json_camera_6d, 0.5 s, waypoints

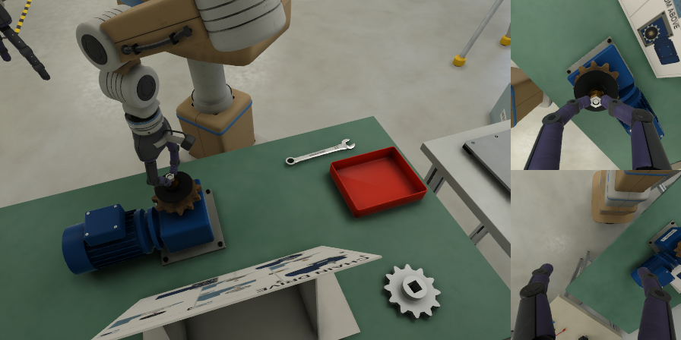R -505 -231 715, 6 63 77, 84 39 -38, 126, tips 0 -74 146, 0 74 147. L -181 12 692, 6 63 78, -29 75 -59, 12, tips 0 14 145, 0 -14 146. Base. Camera 718, -6 -63 -77
{"right": {"position": [-0.505, -0.231, 0.715], "rotation": [0.544, -0.671, 0.504, 0.837, 0.391, -0.382], "gripper": 0.126, "thumb": [0.000, -0.074, 0.146], "index": [0.000, 0.074, 0.147]}, "left": {"position": [-0.181, 0.012, 0.692], "rotation": [0.954, 0.194, -0.229, -0.294, 0.754, -0.588], "gripper": 0.012, "thumb": [0.000, 0.014, 0.145], "index": [0.000, -0.014, 0.146]}, "base": [0.000, 0.000, 0.000]}

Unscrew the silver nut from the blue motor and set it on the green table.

{"right": {"position": [-0.505, -0.231, 0.715], "rotation": [0.544, -0.670, 0.505, 0.837, 0.392, -0.382], "gripper": 0.126, "thumb": [0.000, -0.074, 0.146], "index": [0.000, 0.074, 0.147]}, "left": {"position": [-0.181, 0.012, 0.692], "rotation": [0.653, -0.610, 0.448, 0.755, 0.479, -0.447], "gripper": 0.000, "thumb": [0.000, 0.001, 0.139], "index": [0.000, 0.006, 0.136]}, "base": [0.000, 0.000, 0.000]}
